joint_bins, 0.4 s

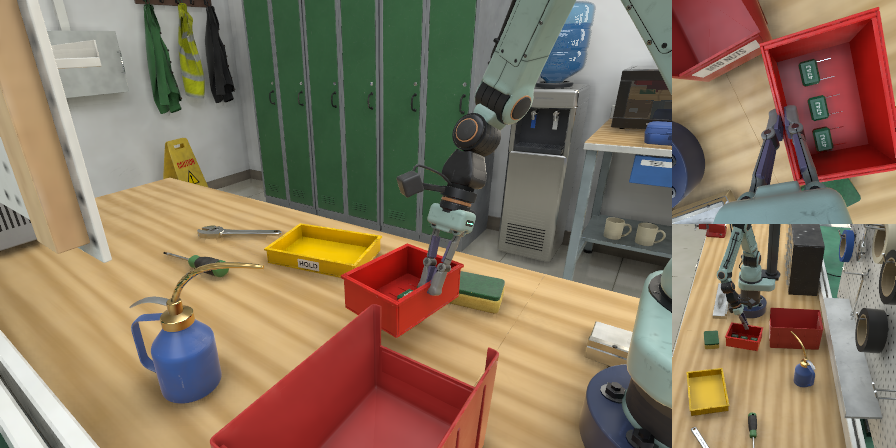R joints 12 29 -15 132 -33 23 -92, 282 -9 110, 7 40 -91, 98 -18 0, 3. Camera 70 444 402, 59 -71 -38, -78 -62 -5

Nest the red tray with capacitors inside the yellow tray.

131 138 133 100 127 130 170 1
